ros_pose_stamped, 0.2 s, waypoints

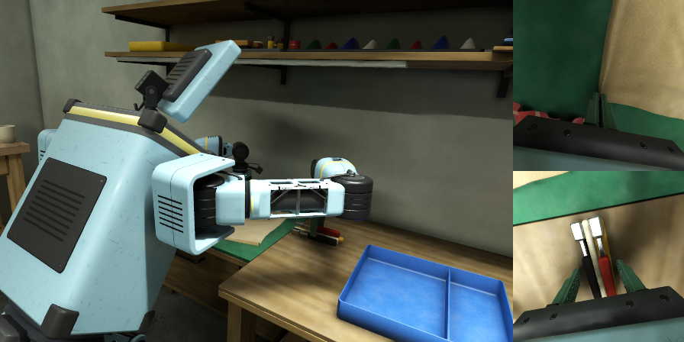R 557 -328 34, 0 -1 -100, 100 8 -1, 64. L 645 62 21, 0 -7 -100, -100 -6 0, 2. Base. Camera -428 -712 513, 81 53 -27, 56 -83 5
right_pose: {position: {x: 0.5566, y: -0.3284, z: 0.0345}, orientation: {x: 0.680, y: 0.734, z: -0.004, w: 0.000}}
right_gripper: {position: 0.0635}
left_pose: {position: {x: 0.6447, y: 0.0618, z: 0.0212}, orientation: {x: 0.729, y: -0.684, z: 0.024, w: 0.023}}
left_gripper: {position: 0.0024}
base: {forward: 0.0000, left: 0.0000, turn_left: 0.000}

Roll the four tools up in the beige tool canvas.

right_pose: {position: {x: 0.5565, y: -0.3284, z: 0.0205}, orientation: {x: 0.680, y: 0.734, z: -0.003, w: 0.000}}
left_gripper: {position: 0.0023}
base: {forward: -0.0001, left: 0.0000, turn_left: 0.000}
